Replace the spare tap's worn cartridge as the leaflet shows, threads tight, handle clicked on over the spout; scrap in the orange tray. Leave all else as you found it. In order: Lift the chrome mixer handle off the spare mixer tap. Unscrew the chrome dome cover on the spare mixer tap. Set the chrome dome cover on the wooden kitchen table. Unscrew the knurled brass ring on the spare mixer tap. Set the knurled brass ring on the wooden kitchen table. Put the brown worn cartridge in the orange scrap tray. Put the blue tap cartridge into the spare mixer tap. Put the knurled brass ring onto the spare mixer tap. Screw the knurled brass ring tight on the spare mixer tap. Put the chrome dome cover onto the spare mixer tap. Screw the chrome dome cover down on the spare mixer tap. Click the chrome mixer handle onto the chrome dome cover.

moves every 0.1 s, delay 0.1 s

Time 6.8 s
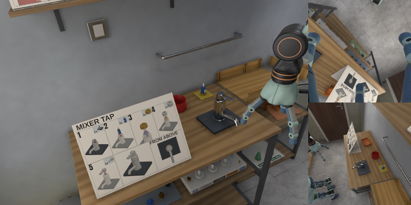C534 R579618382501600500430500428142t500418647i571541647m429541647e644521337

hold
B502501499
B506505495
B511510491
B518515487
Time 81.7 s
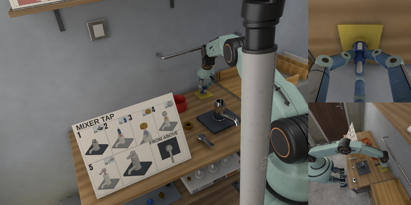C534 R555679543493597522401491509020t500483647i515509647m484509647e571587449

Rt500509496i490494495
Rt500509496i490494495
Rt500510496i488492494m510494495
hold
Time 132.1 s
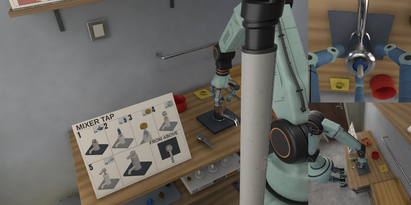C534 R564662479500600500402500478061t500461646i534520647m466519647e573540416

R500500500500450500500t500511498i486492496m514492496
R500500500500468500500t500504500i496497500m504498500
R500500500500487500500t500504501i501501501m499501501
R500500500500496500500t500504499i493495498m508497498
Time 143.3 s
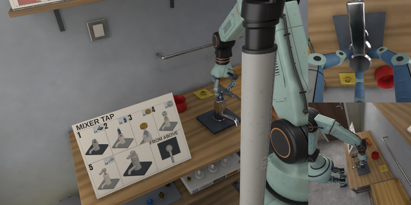C534 R564650479502600497401502513033t500475645i522513646m479511646e574536412

R500513500
R500511499
R500510500
R500510499
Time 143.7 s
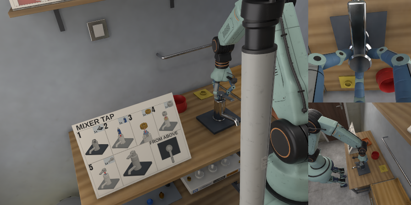C534 R564654480501600498401502513033t500475645i522513645m479511645e574538414

R500510499
Rm527485484
hold
hold
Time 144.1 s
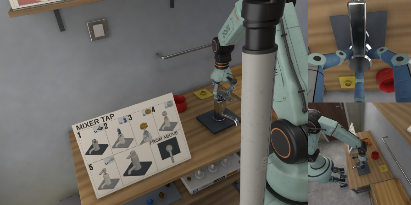C534 R564655480501600498401502513033t500475645i522513645m479512645e574538414

R500506499
R500502499
R500499499
R500497499
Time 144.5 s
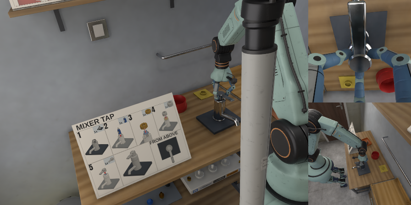C534 R564654480502600497401502514033t500475645i522513646m479512645e574538414

R500496499
hold
hold
R500498499t500511495i485491493m515492493
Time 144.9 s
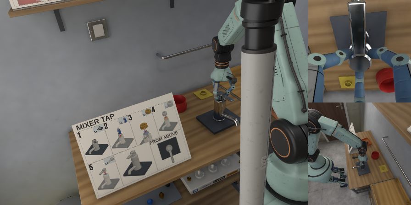C534 R564654480502600497401502514033t500475645i522513646m479512646e574537413

R500499499t500501500i499500500m501500500
Rt500498500i502501500m498501500
Rt500496500i503502500m497502500
R500500500t500489500i509505500m490506500
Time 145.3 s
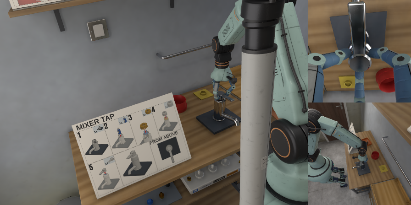C534 R564654479501600497401502513039t500473646i524514646m476513646e574537413

Rt500488500i510505500m489507500
Rt500492500i507504500m491505500
Rt500497500m497502500
hold
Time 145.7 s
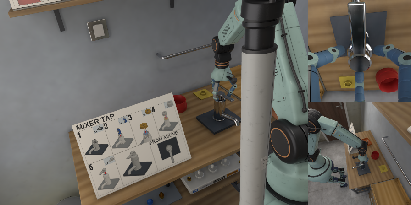C534 R564654479502600497401502513060t500462646i532519646m467519646e574537413

R500498500
R500486499501500500500
R501471498502500501500
R503460492
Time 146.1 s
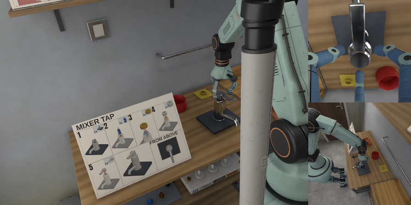C534 R564648479501600499401501514060t500462646i532519646m467519646e574535410

R506456484501500501500
R511466472501500500500
R515477462
R515486464
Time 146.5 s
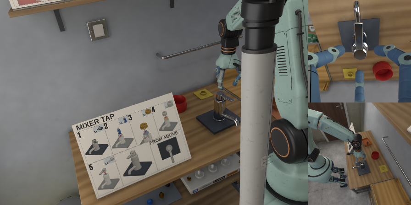C534 R569633468500600501401500514060t500462646i532519646m467519646e578526393

R511491474
R506496486
hold
hold
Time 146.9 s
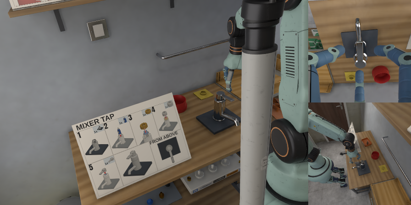C534 R572630461500600500401500514060t500462646i532519646m467519646e579523385

hold
hold
hold
hold
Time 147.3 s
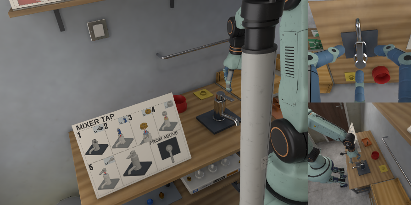C534 R572630461500600500401500514060t500462646i532519646m467519646e579524386

hold
hold
hold
hold
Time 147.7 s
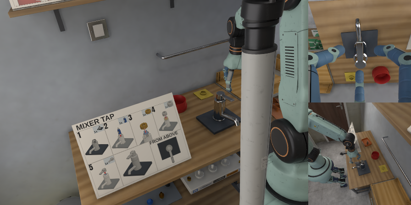C534 R572630461500600500401500514060t500462646i532519646m467519646e579524386

hold
hold
hold
hold
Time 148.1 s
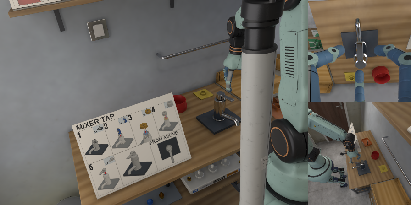C534 R572630461500600500401500514060t500462646i532519646m467519646e579524386

hold
hold
hold
hold
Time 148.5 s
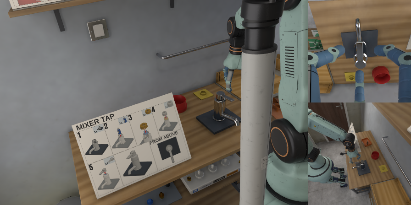C534 R572630461500600500401500514060t500462646i532519646m467519646e579524386

done
